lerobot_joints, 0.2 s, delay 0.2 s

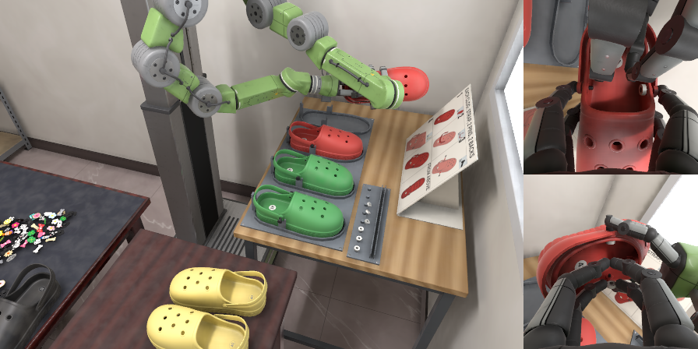R joints -51 -32 60 61 -62 -30 139, 508 163 253, 88 44 -18, 47 -74 49, 0, tips 18 -7 146, 18 6 146, -18 14 146, -18 -13 147. L joints -25 40 28 9 7 -150 11, 561 183 251, -15 90 -42, -25 38 89, 111, tips 18 73 146, 18 -54 151, -18 -46 152, -18 61 150. Torso joints 798. Base. Camera 615 -1040 898, -28 70 -66, 94 35 -3
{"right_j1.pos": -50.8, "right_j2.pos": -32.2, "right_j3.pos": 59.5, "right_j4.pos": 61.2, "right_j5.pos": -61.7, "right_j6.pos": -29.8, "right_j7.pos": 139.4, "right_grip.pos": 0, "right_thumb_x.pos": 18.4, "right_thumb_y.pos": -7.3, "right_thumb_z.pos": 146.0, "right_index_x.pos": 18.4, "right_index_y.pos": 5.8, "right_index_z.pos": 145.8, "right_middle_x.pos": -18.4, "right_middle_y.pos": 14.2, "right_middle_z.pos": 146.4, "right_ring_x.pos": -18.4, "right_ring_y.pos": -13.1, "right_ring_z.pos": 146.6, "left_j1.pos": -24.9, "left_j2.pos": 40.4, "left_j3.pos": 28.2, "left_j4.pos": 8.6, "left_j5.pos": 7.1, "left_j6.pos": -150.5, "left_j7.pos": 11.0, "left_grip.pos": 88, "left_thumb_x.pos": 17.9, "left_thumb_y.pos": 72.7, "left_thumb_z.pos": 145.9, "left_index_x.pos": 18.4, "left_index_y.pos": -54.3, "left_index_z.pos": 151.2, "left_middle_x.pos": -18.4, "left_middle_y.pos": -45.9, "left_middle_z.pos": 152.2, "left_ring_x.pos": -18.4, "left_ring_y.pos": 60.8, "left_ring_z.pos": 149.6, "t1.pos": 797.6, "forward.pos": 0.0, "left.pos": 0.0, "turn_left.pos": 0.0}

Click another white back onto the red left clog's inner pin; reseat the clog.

{"right_j1.pos": -50.4, "right_j2.pos": -29.6, "right_j3.pos": 58.7, "right_j4.pos": 59.4, "right_j5.pos": -61.6, "right_j6.pos": -29.7, "right_j7.pos": 139.3, "right_grip.pos": 0, "right_thumb_x.pos": 18.4, "right_thumb_y.pos": -5.2, "right_thumb_z.pos": 144.3, "right_index_x.pos": 18.4, "right_index_y.pos": 2.7, "right_index_z.pos": 143.9, "right_middle_x.pos": -18.4, "right_middle_y.pos": 9.6, "right_middle_z.pos": 145.1, "right_ring_x.pos": -18.4, "right_ring_y.pos": -8.4, "right_ring_z.pos": 145.1, "left_j1.pos": -24.9, "left_j2.pos": 40.5, "left_j3.pos": 28.1, "left_j4.pos": 8.6, "left_j5.pos": 7.1, "left_j6.pos": -150.5, "left_j7.pos": 11.0, "left_grip.pos": 76, "left_thumb_x.pos": 18.3, "left_thumb_y.pos": 21.6, "left_thumb_z.pos": 149.8, "left_index_x.pos": 17.4, "left_index_y.pos": 23.7, "left_index_z.pos": 126.2, "left_middle_x.pos": -19.4, "left_middle_y.pos": 22.2, "left_middle_z.pos": 128.2, "left_ring_x.pos": -19.4, "left_ring_y.pos": -11.2, "left_ring_z.pos": 134.6, "t1.pos": 797.6, "forward.pos": -0.1, "left.pos": 0.0, "turn_left.pos": 0.0}
